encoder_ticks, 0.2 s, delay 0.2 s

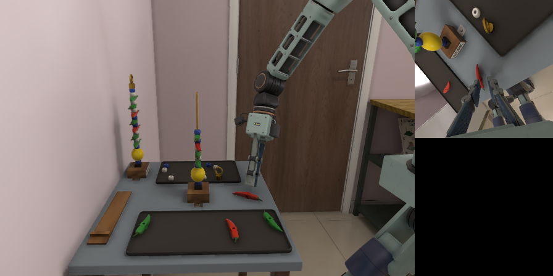R joints 57 34 11 115 27 41 -35, 388 -232 806, 23 34 -91, -51 -76 -41, 22. Torso joints 286. Camera 598 501 1170, -10 -95 -30, -99 11 0
2701,2434,2177,3357,2352,2509,1644,22,286

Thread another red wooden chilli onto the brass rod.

2583,2394,2118,3376,2277,2467,1773,22,286
